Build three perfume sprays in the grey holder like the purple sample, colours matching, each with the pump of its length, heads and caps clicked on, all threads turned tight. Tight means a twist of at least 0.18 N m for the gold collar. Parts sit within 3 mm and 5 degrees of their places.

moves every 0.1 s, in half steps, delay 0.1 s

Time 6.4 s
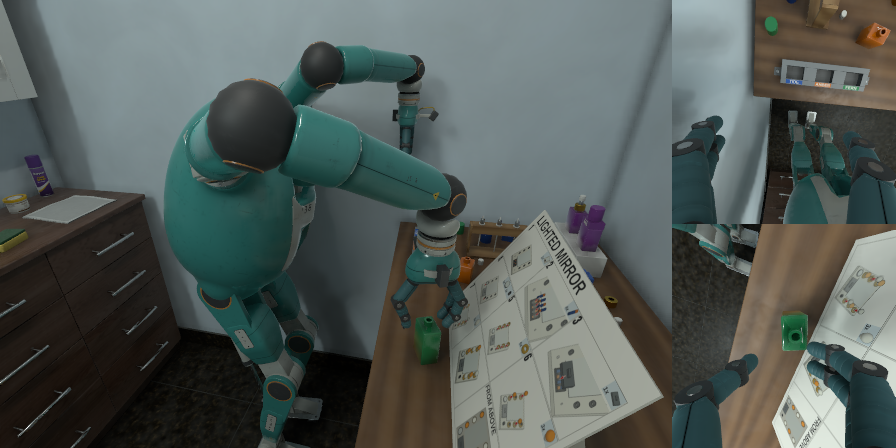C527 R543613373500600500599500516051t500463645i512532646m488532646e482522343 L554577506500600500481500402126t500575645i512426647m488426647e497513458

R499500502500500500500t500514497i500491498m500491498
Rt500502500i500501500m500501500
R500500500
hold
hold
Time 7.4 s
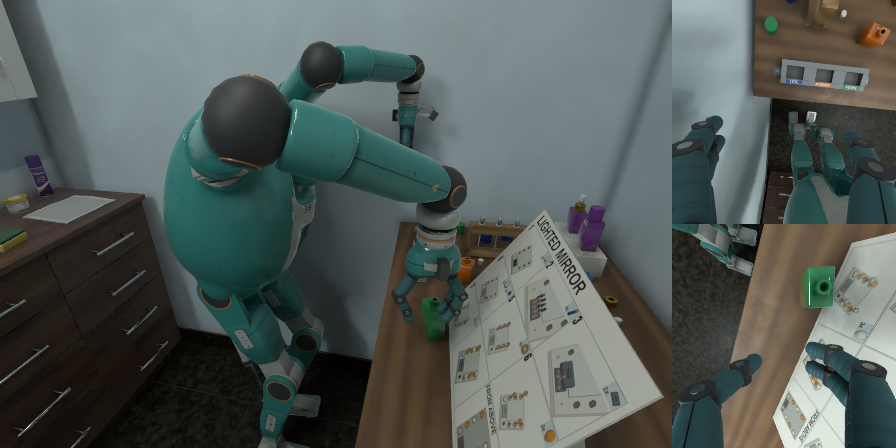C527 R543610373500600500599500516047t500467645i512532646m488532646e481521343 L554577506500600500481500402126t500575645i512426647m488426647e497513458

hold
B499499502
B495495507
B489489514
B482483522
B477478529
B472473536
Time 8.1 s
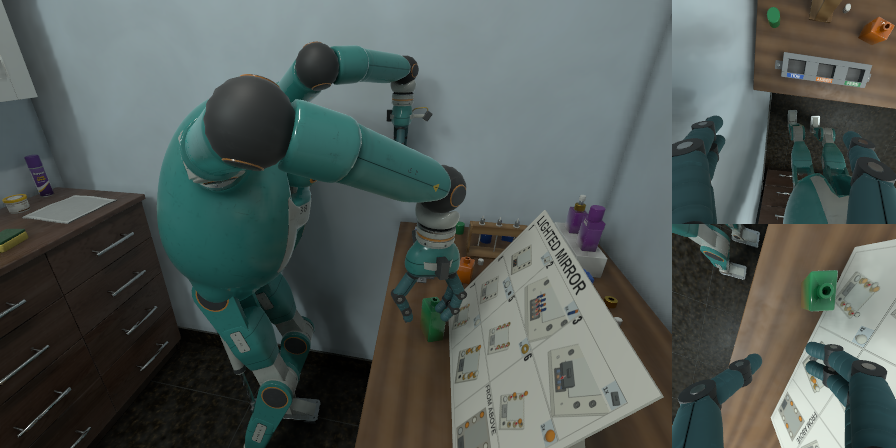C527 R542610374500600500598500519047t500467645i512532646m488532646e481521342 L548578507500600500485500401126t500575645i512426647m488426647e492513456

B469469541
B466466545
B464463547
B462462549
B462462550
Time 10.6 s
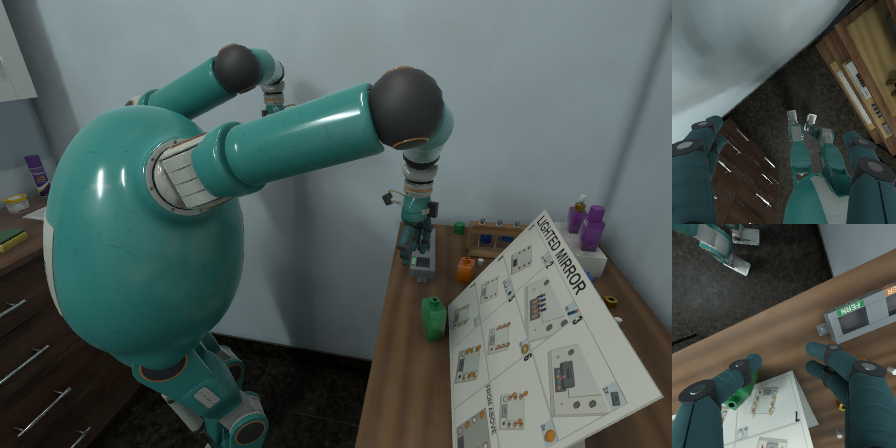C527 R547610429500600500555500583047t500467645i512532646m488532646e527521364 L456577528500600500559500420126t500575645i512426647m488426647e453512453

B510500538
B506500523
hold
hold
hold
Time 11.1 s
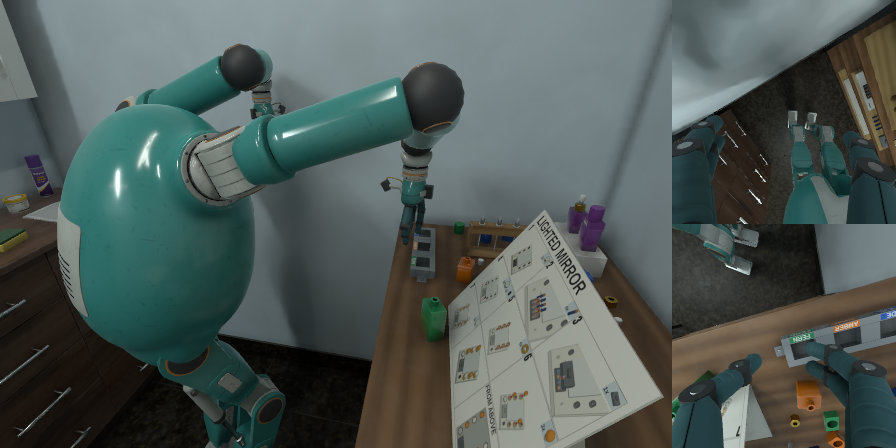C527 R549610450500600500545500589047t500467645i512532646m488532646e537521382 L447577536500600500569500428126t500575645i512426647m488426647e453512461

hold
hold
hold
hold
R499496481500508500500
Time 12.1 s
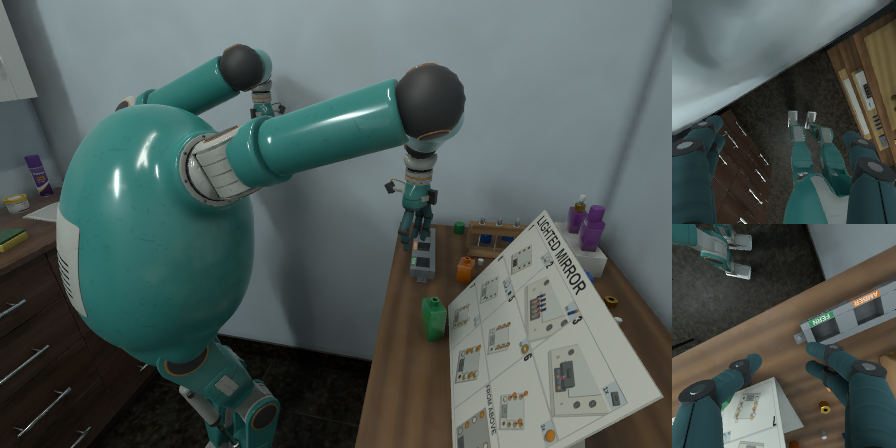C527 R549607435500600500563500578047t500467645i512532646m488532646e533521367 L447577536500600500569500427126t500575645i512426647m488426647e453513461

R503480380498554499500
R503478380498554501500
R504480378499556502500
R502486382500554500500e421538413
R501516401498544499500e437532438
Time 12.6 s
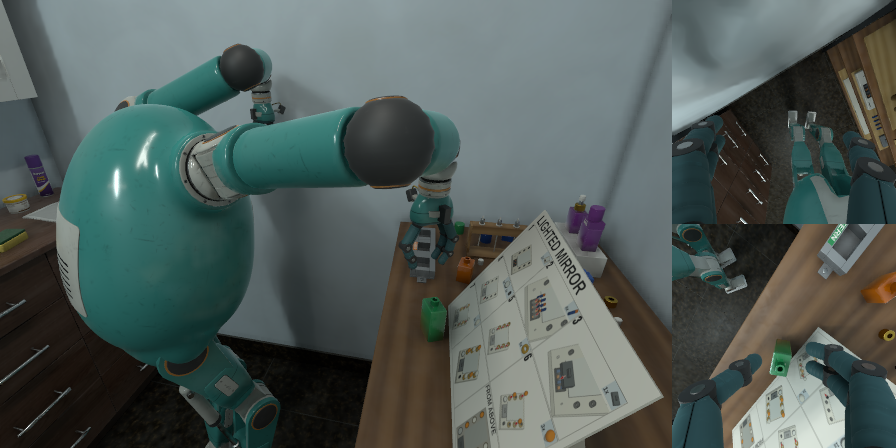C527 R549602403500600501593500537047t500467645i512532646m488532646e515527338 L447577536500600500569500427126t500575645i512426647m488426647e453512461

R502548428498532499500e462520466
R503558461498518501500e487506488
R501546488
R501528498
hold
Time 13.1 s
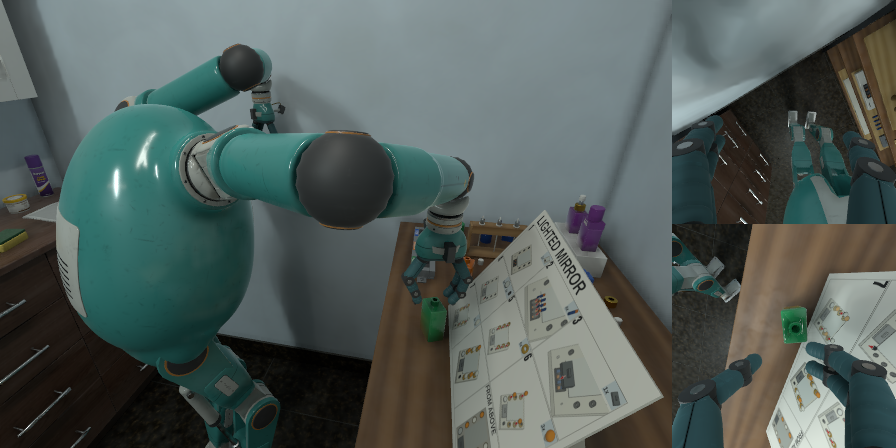C527 R549612386499600500599501512047t500467645i512532646m488532646e506531329 L447577536500600500569500427126t500575645i512426647m488426647e453513461

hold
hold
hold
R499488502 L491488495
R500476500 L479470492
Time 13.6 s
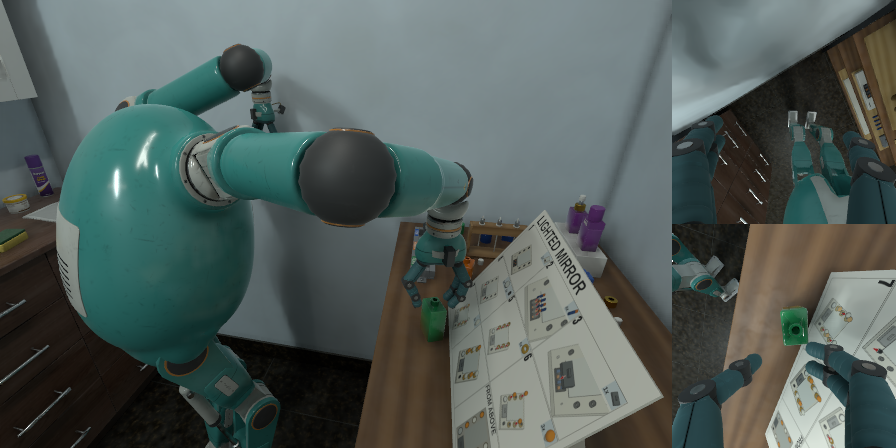C527 R549612386500600500599501513047t500467645i512532646m488532646e506531330 L447577536500600500569500427126t500575645i512426647m488426647e453513461

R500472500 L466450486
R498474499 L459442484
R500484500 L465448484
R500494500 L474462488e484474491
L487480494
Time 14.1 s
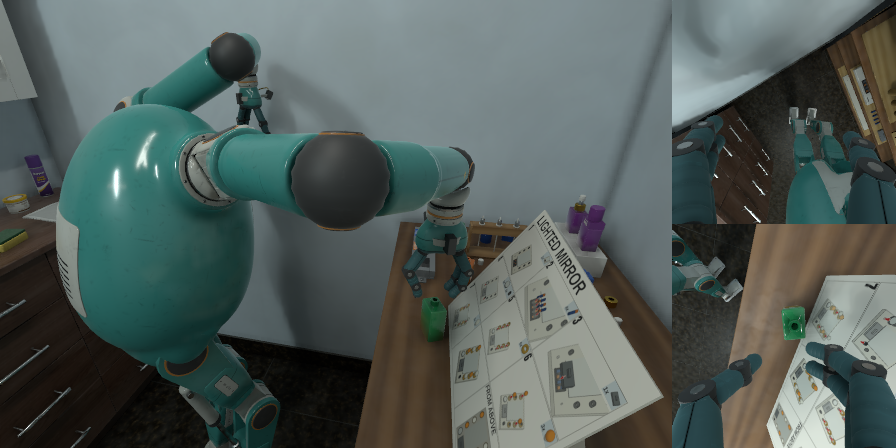C527 R549607386500600500599500513047t500467645i512532646m488532646e505531328 L438565532500600501569500427126t500575645i512426647m488426647e450507458

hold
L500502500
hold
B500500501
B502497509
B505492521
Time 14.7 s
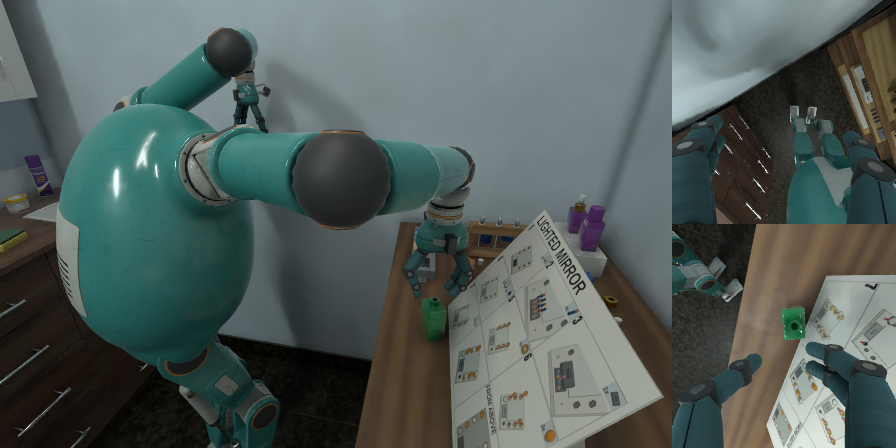C527 R549607386500600500599500513047t500467645i512532646m488532646e505531329 L437563532500600500569500427126t500575645i512426647m488426647e448505457

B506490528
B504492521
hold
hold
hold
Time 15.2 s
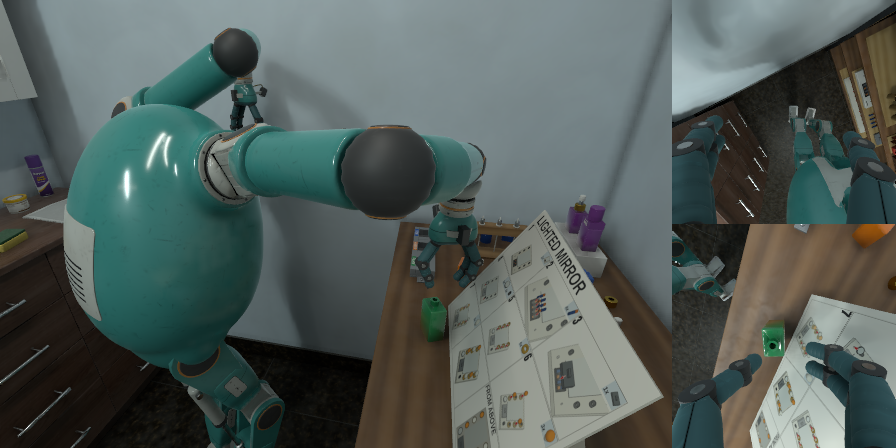C527 R556607394499600500598501519047t500467645i512532646m488532646e516531334 L435563532500600500573500432126t500575645i512426647m488426647e451505458

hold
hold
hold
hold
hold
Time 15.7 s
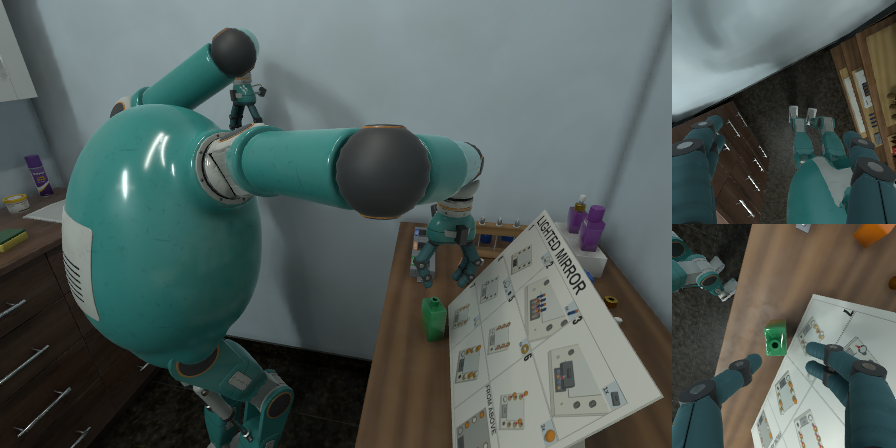C527 R556607394500600500598501519047t500467645i512532646m488532646e515531333 L435563532500600500573500432126t500575645i512426647m488426647e450505458

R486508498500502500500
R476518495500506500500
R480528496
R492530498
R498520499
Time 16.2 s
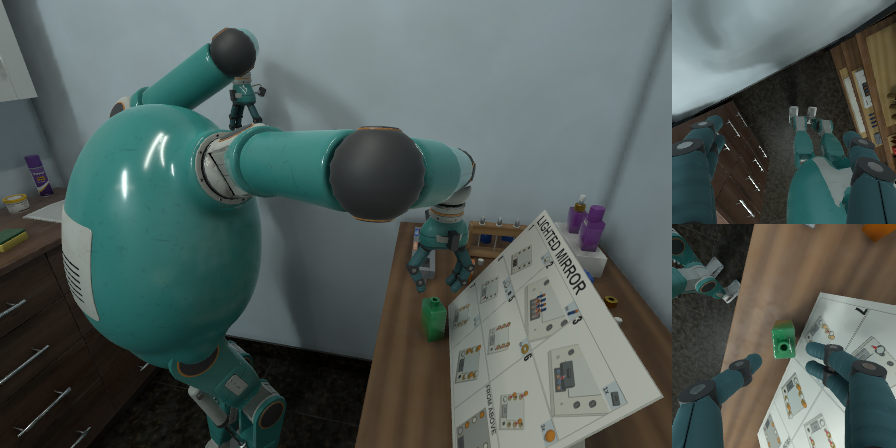C527 R552610393500600500599500516047t500467645i512532646m488532646e514531332 L434563532500600500573500432126t500575645i512426647m488426647e450505458

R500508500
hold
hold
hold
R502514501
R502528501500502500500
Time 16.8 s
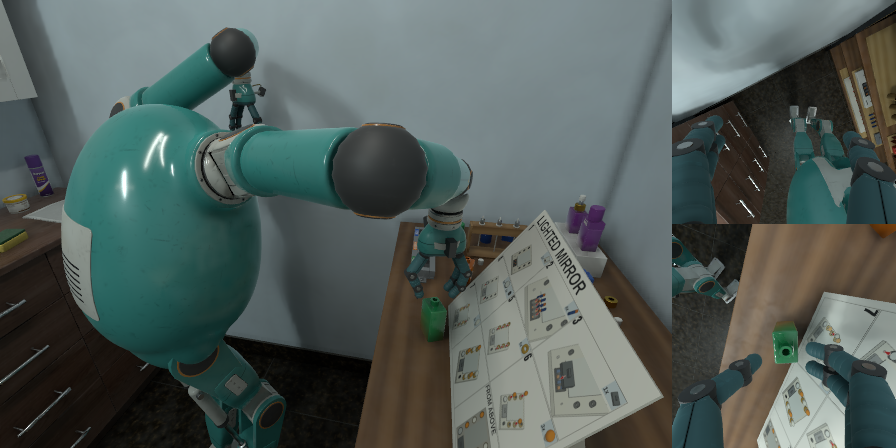C527 R552613394500600500599500516047t500467645i512532646m488532646e514531333 L434563532500600500573500432126t500575645i512426647m488426647e450505458

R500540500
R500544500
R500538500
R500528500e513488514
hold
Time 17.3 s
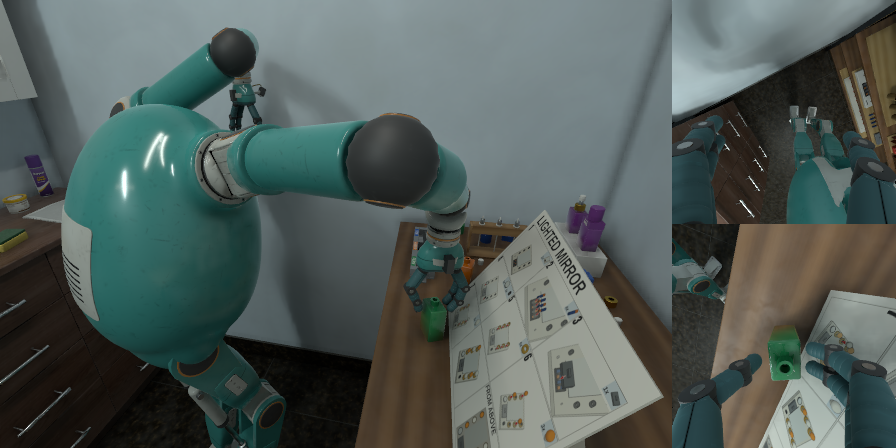C527 R552622394499600500599501516047t500467645i512532646m488532646e518530336 L434563532500600500573500432126t500575645i512426647m488426647e450505458

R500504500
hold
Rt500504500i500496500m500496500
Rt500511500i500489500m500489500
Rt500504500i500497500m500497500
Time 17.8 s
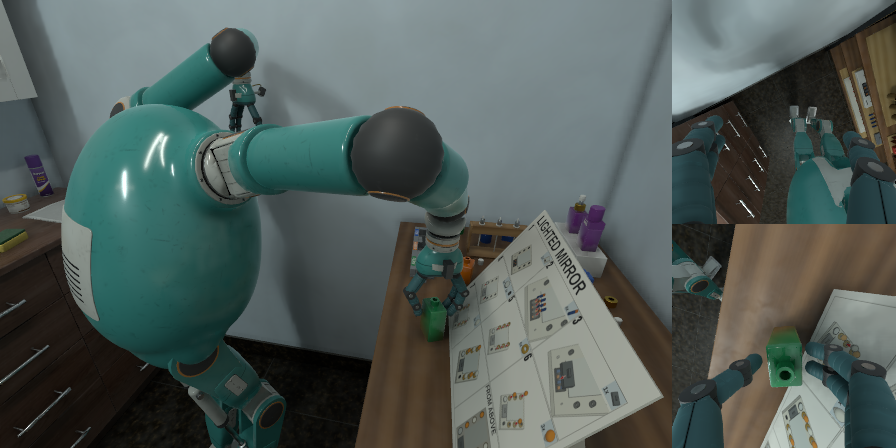C527 R552624394500600500599500516044t500469645i512530646m488530646e519528338 L434563532500600500573500432126t500575645i512426647m488426647e450505458

Rt500502500i500498500m500498500
Rt500501500i500499500m500499500
Rt500508498i500494499m500494499
Rt500514496i500490497m500490497
Rt500515495i500488497m500488497
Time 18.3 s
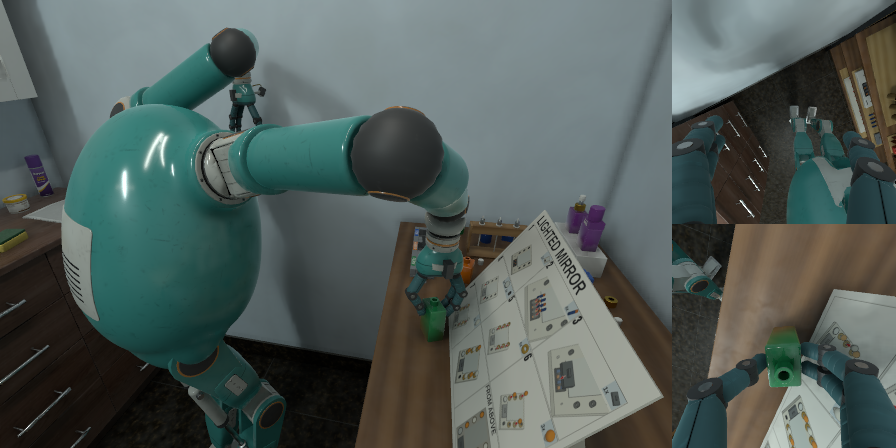C527 R552624394500600500599500516031t500476645i512524646m488524646e519528338 L434563532500600500573500432126t500575645i512426647m488426647e450505458

hold
Rt500513496i500489497m500489497
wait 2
R499486502 L482500503
R499472504 L463500506
R495456517 L436500513
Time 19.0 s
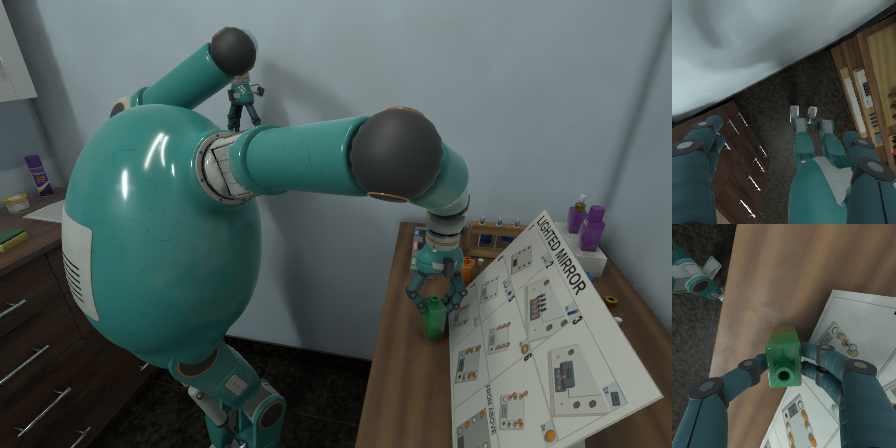C527 R552622394500600500599500516029t500477645i512523646m488523646e519528337 L432563532500600500573500432126t500575645i512426647m488426647e450504459

R491448533 L414500517e497482547
R487444544 L403500518e492476558
R487448546 L408502517500500500500e485470558
R489460538 L428500513e489482553
R493474525 L450502509e500502544
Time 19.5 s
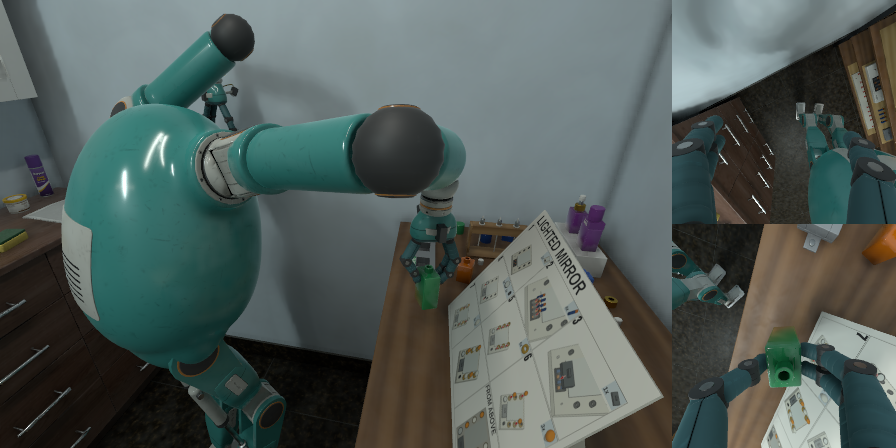C527 R549609403500600500599500516029t500477645i512523646m488523646e519528338 L410563537501600500573499432126t500575645i512426647m488426647e448498471

R498488514 L476500504
L494498500
hold
hold
B501500501
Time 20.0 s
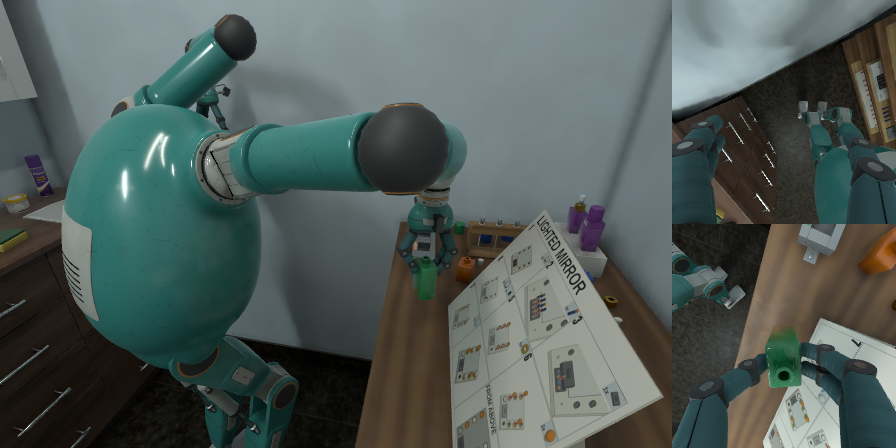C527 R549607406500600500599500516029t500477645i512523646m488523646e521528339 L405563538500600500573500432126t500575645i512426647m488426647e448497477

B505500510
B513500527
B521500545
B527501557
B529501561
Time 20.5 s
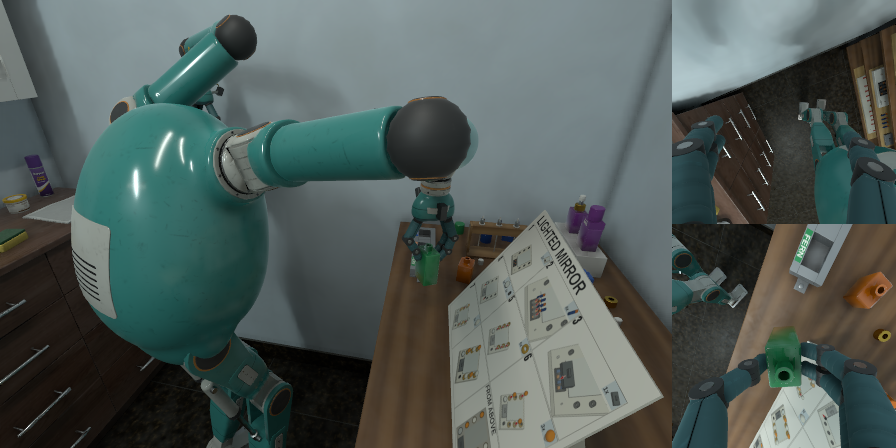C527 R555607423500600500597500525029t500477645i512523646m488523646e530528351 L399563540500600500579500439126t500575645i512426647m488426647e448498482

B527501557
B521500546
B512500528
hold
hold
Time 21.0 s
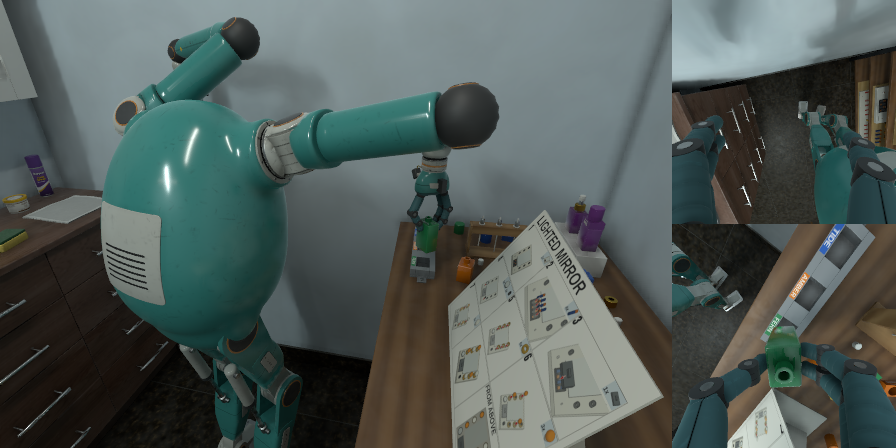C527 R561607455499600499591501540029t500477645i512523646m488523646e551528383 L388563545500600500588500453126t500575645i512426647m488426647e446497496

hold
hold
R501500502
hold
hold
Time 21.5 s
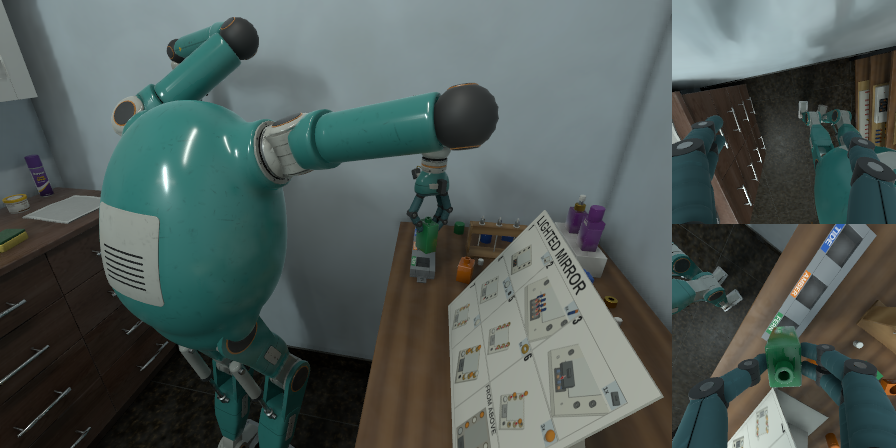C527 R561607453500600500592500540029t500477645i512523646m488523646e551528382 L388563545500600500588500453126t500575645i512426647m488426647e445498496

hold
hold
hold
R500502500500512500500
R499504502500528500500
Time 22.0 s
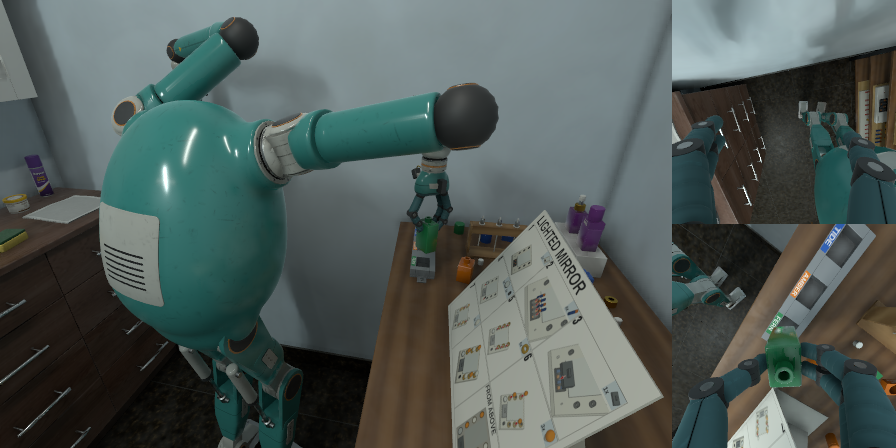C527 R561607453500600500592500539029t500477645i512523646m488523646e551528382 L388563545500600500588500453126t500575645i512426647m488426647e446498496

R499510504500548500500
R499514504500564500500
R499516504500570500500
R497518503498566499500
R498524501500544500500
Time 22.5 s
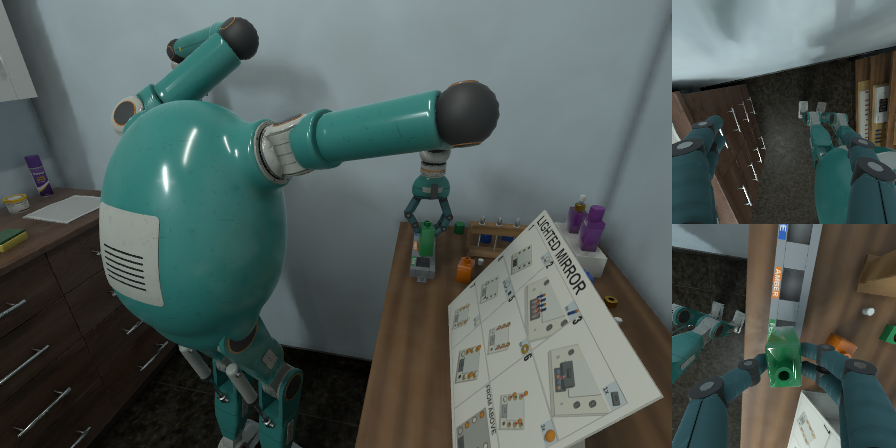C527 R561610454499600500599501489029t500477645i512523646m488523646e551527384 L388563545500600500588500453126t500575645i512426647m488426647e446498496

R500530500500518500500
R500520500
hold
R500500500
hold
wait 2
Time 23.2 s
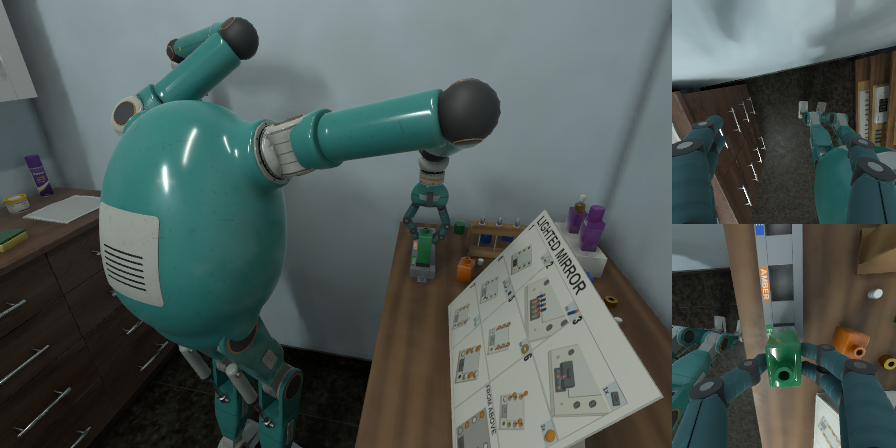C527 R561615454499600500597501476029t500477645i512523646m488523646e553527386 L388563545500600500588500453126t500575645i512426647m488426647e446498496

hold
R500500500
R501504502
R501508502
R502510501
R502510501500502500500
R499510502
R500510500
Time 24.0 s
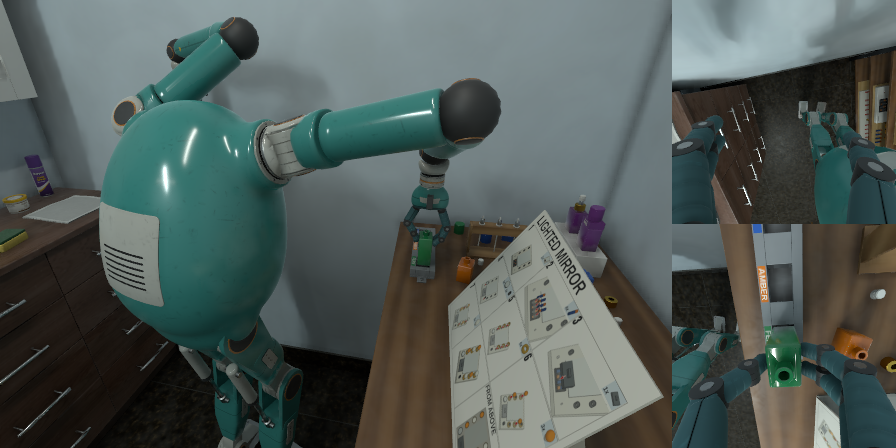C527 R561617455499600500597501475029t500477645i512523646m488523646e554527387 L388563545500600500588500453126t500575645i512426647m488426647e446498496

R500510500
R500510500
R500510500
R500510500
R500510500
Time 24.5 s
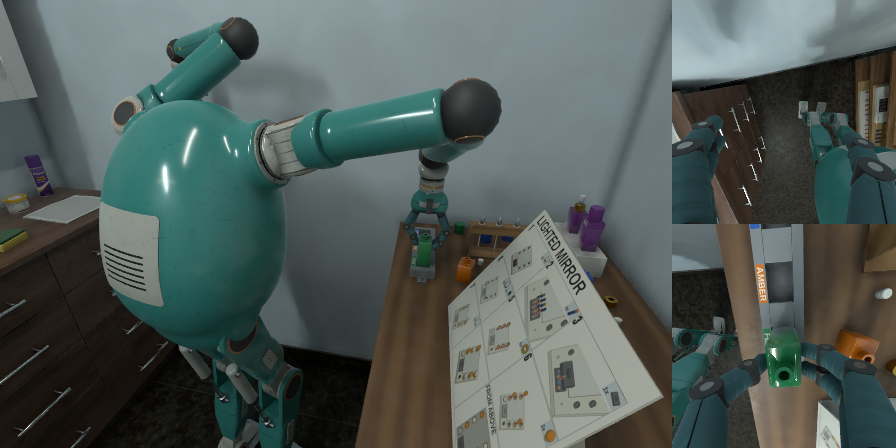C527 R561620455499600500597501475029t500477645i512523646m488523646e554527389 L388563545500600500588500453126t500575645i512426647m488426647e446498496

R500508500
R500506500
R500506500
R500506500
R500506500
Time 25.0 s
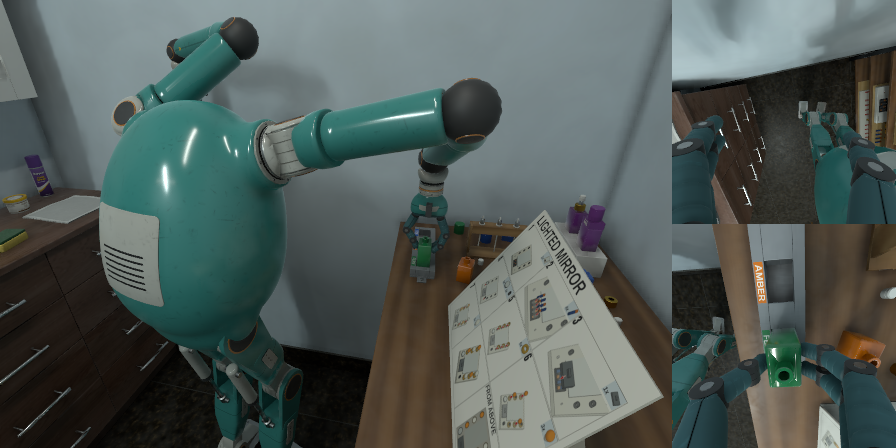C527 R561622455499600500597501475029t500477645i512523646m488523646e555527390 L388563545500600500588500453126t500575645i512426647m488426647e446498496

R500506500
hold
R500500500
hold
R500500500
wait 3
Rt500508498i500494499m500493499
Rt500501500i500499500m500499500
Rt500499500i500501500m500501500
Rt500498500i500502500m500502500
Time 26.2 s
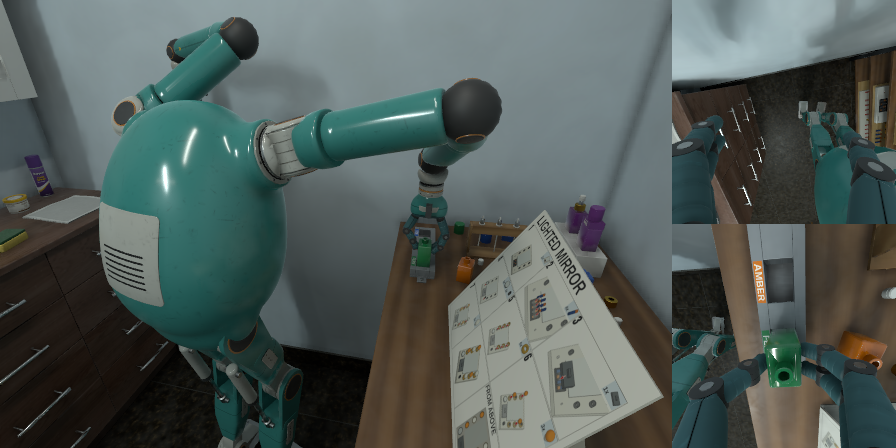C527 R561623455499600500597501475031t500476645i512524646m488524646e555527390 L388563545500600500588500453126t500575645i512426647m488426647e446498496

Rt500497500i500503500m500504500
Rt500496500i500504500
Ri500503500
Rt500497500m500502500
Rt500498500i500502500
hold
Rt500499500m500501500
hold
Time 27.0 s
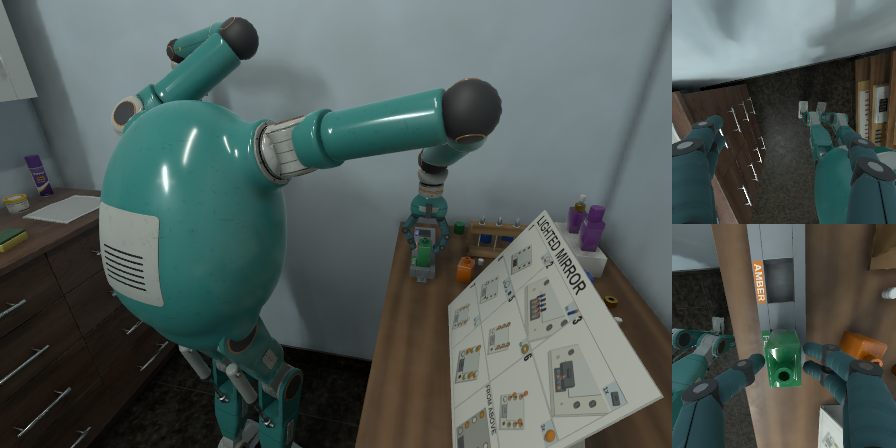C527 R561623455499600500597501475042t500470645i512529646m488529647e555527390 L388563545500600500588500453126t500575645i512426647m488426647e446498496

hold
R500484500
R501464498
R502440499
R509424496499502502500t500497500i500503500m500503500
R540434484500512500500
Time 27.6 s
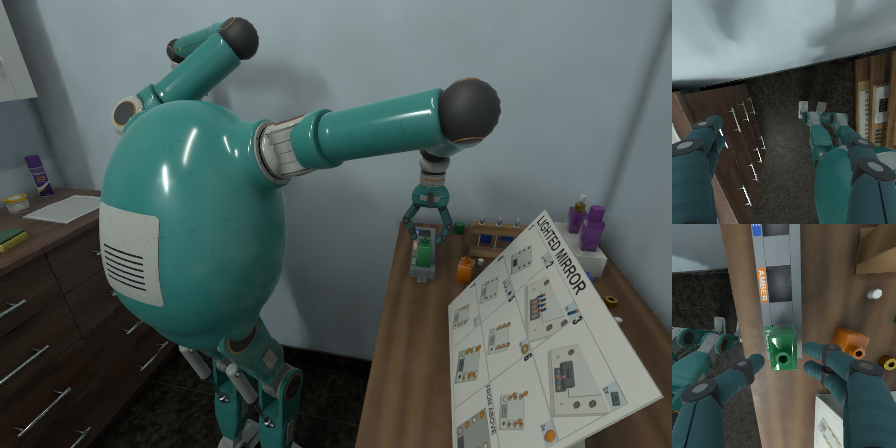C527 R561613455499600500597501475042t500470645i512529646m488529647e553526387 L388563545500600500588500453126t500575645i512426647m488426647e446498496

R575458470500522500500
R596488461500526500500
R596512461501528498500
R575544471499522498500
R547564482499514498500
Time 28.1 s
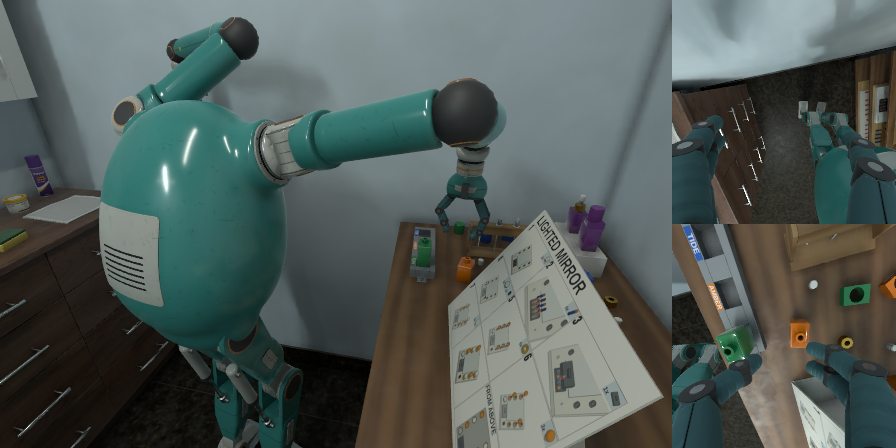C527 R582608446499600501589501455048t500467645i512532646m488532647e550526381 L388563545500600500588500453126t500575645i512426647m488426647e446498496

R522562490
R507546496
R500524500
hold
R498500499
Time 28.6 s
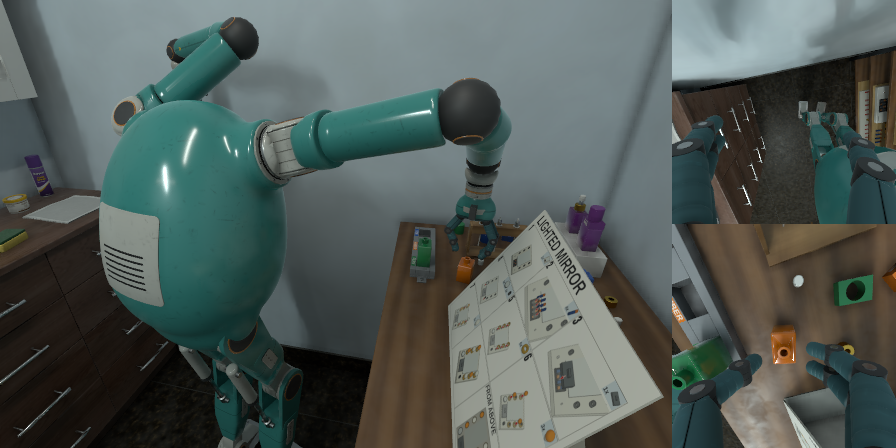C527 R586620444500600500588500452048t500467645i512532646m488532647e553526386 L388563545500600500588500453126t500575645i512426647m488426647e446498496

hold
hold
hold
R498514499
R497530497500502500500
R499542498
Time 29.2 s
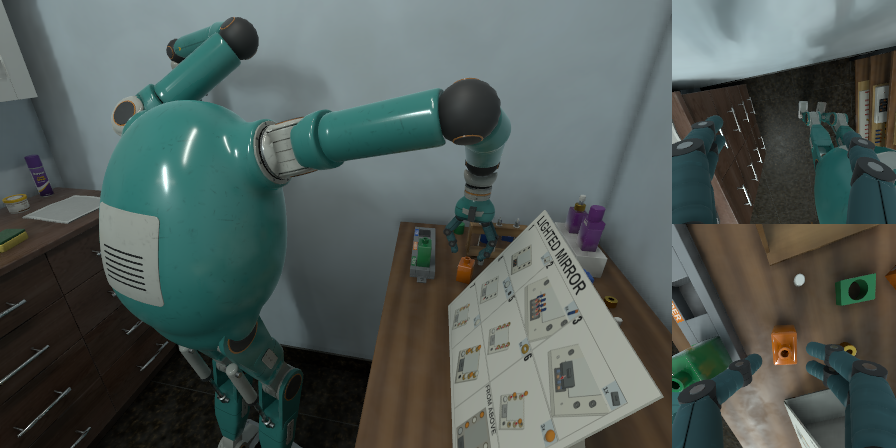C527 R586622444500600500588500452048t500467645i512532646m488532647e553526387 L388563545500600500588500453126t500575645i512426647m488426647e446498496

R500546500
R500540500
R500528500
R500514500
hold
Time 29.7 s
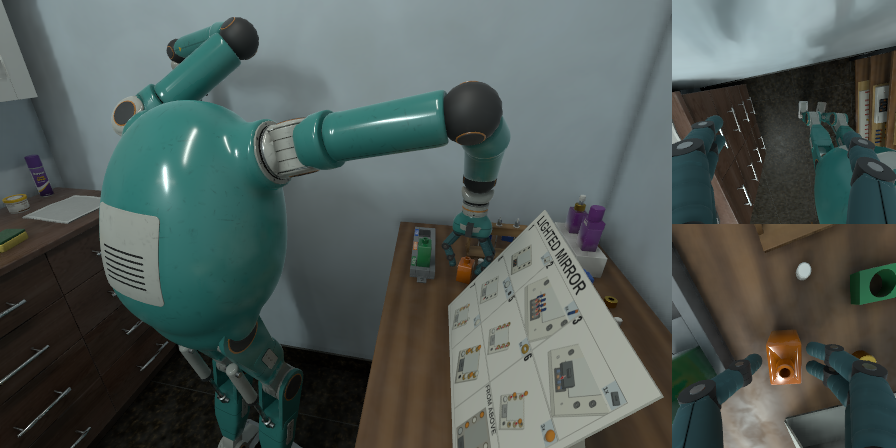C527 R586632444500600500587500451048t500467645i512532646m488532647e556528391 L388563545500600500588500453126t500575645i512426647m488426647e446498496

hold
Rt500504500i500496500m500496500
Rt500511500i500489500m500489500
Rt500504500i500497500m500497500
Ri500498500m500498500
Rt500504500i500495500m500495500
Rt500506499i500495499m500495499
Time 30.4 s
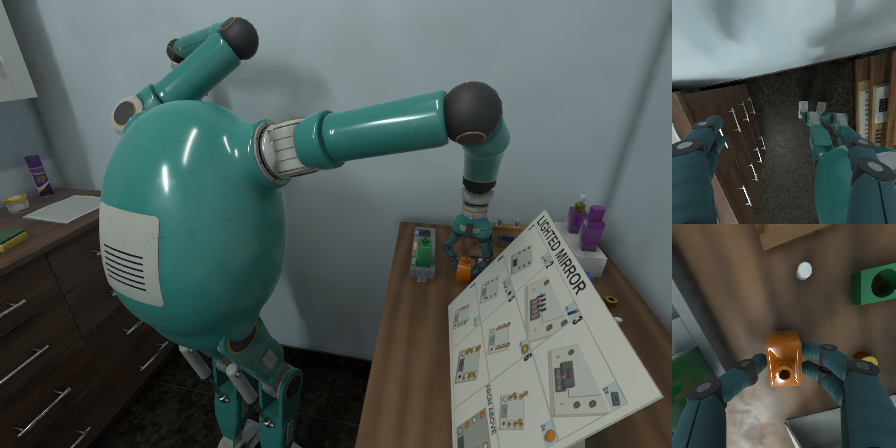C527 R585632444500600500587500451036t500473645i512527646m488527647e556528392 L388563545500600500588500453126t500575645i512426647m488426647e446498496

Rt500502500i500497500m500497500
Rt500502500m500498500
Rt500508498i500494499m500494499
Rt500514496i500490497m500489497
Rt500515495i500489497m500488497
Rt500515495i500488496m500487496
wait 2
R500484500i500488497
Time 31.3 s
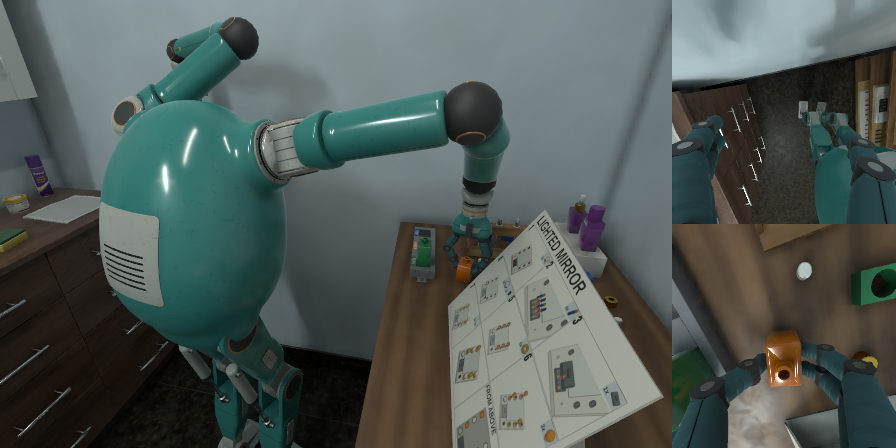C527 R585632444500600500587500451029t500477645i512523646m488523647e556528392 L388563545500600500588500453126t500575645i512426647m488426647e446498496

R499466502
R502444515500498500500
R502432530500494500500
R505440562500490500500
R504458588499486502500
